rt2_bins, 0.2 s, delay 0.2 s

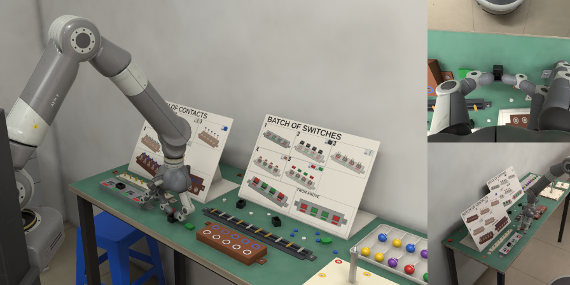R 387 -346 25, 5 6 -100, 62 78 7, 14, tips 0 -21 158, 30 116 164, 0 16 159, -30 113 167. Base. Camera -936 -588 760, 93 8 -35, 8 -100 -1

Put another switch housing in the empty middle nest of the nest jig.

0 145 147 139 128 129 81 238 128 128 128 128 127 128 128 128 128 128 128 128 128 128 128
